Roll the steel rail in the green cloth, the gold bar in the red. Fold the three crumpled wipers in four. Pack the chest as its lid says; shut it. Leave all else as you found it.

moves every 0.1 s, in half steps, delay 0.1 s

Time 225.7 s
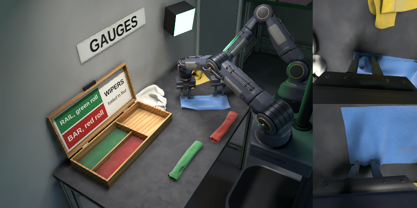C539 R580769602500600500400500497032e634654616 L530768601500600500600500503032e563675538

R513500498502500499504 L492500497500500500504
R513500498 L492500497
R510500497 L493498499
R508500498 L495498498
R508496498 L496494497
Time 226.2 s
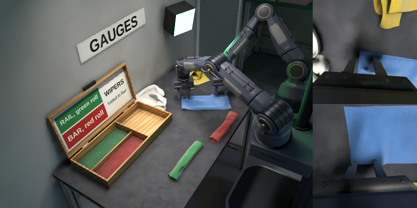C539 R583769602500600500400500497045e635653616 L527768601500600499600500503046e562677538

R509488500e512498505 L495486498
R508474498 L495474498
R506460499 L495460498
R504452498 L499452498
R498450496 L504450498
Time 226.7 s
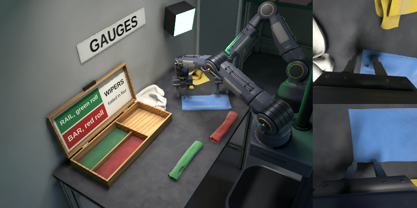C539 R585764602500600501400500497045e639650616 L526764601500600499600500503046e561675537

R496462497 L505462497
R496480497 L504480498
hold
hold
L501498497
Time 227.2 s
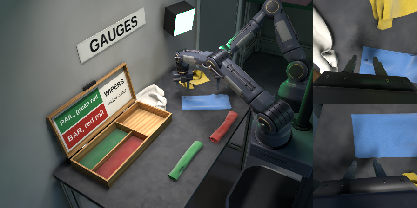C539 R584756602500600501400500497045e642647614 L526756601500600499600500503046e562672536

hold
hold
L502498495
hold
hold
hold
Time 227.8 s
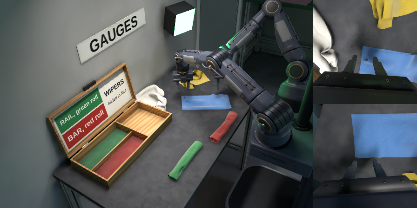C539 R584756602500600500400500497045e642647614 L526756600500600499600500503046e562671536

R493494504497502504500 L507494479504500498500
R483488511496504504503 L515490459504502496503
R476486514496504504500 L524488445504504496500
R472490512496504504504 L530490445504504496500
R470492511496504504500 L534490443506504495500
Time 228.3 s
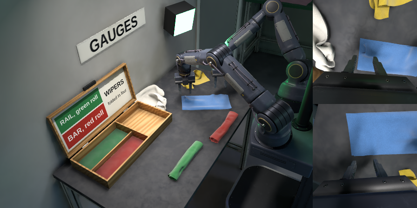C539 R580754605497600497400497500049e643647615 L530755592503600502600497501049e562662530

R470492511496504504500 L538492445504504496500
R469494509496502504500 L541494448503504496500
R468498507497502504500 L547498454503504496500
R463504498496504502500 L552504461504502500500
R456510488495504498500 L559510466506502504500
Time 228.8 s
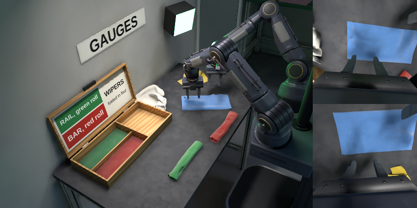C539 R571753607494600494400494503049e641651618 L541754579506600506600494497049e563649518

R449520479493504495500 L567520473507504505500
R447528475494502492500 L566528480508504507500
R459532476495502494500 L551530490505502506500
R475532481 L532530497
R490530489499500498500 L514530502501500502500
